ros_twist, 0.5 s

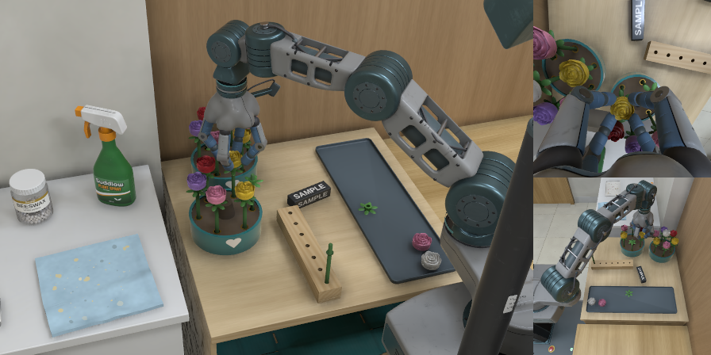R 573 356 165, 0 0 -100, -85 53 0, 35, tips 0 -27 156, 27 0 157, 0 27 157, -27 0 157. Base. Camera -561 643 1059, 74 -24 -63, -29 -96 2

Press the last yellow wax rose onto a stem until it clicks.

twist: {linear: {x: 0.000, y: -0.002, z: -0.019}, angular: {x: 0.00, y: 0.00, z: 0.00}}
gripper: {position: 0.020}
thumb: {thumb_x: 0.000, thumb_y: 0.000, thumb_z: 0.000}
index: {index_x: 0.000, index_y: 0.000, index_z: 0.000}
middle: {middle_x: 0.000, middle_y: 0.000, middle_z: 0.000}
ring: {ring_x: 0.000, ring_y: 0.000, ring_z: 0.000}
cmd_vel: {linear: {x: 0.000, y: 0.000}, angular: {z: 0.000}}
